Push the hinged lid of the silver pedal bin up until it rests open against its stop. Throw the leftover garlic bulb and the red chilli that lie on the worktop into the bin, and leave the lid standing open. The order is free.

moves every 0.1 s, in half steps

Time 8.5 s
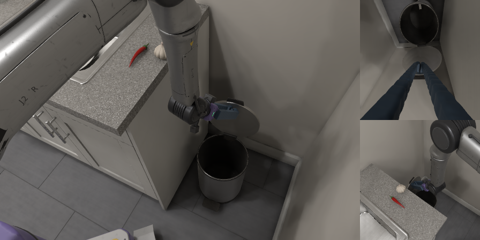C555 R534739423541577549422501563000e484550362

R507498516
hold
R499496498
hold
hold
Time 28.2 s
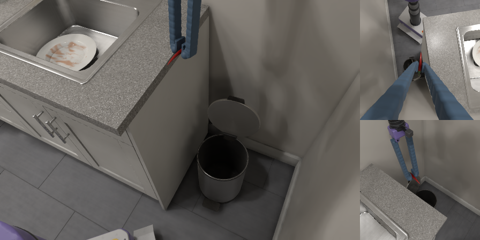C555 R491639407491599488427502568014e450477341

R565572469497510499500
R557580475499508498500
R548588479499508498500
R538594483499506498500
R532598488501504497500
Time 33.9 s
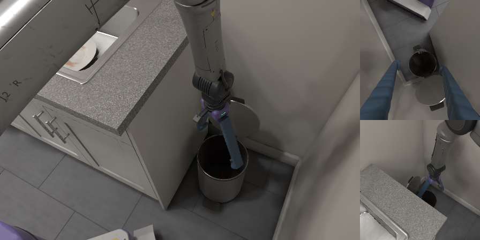C555 R518742384508599508442498581190e488533352

hold
hold
hold
hold
hold
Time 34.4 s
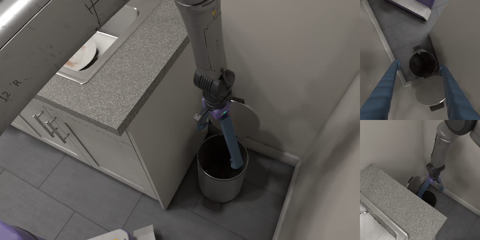C555 R518742384507599507442498581190e488533352

hold
hold
hold
hold
hold
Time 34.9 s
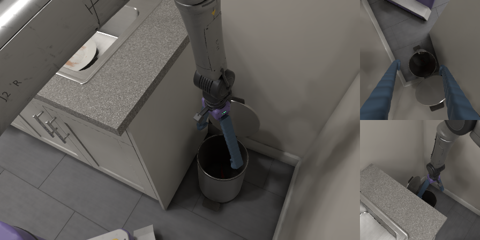C555 R518742384507599507442498581190e488533352

done
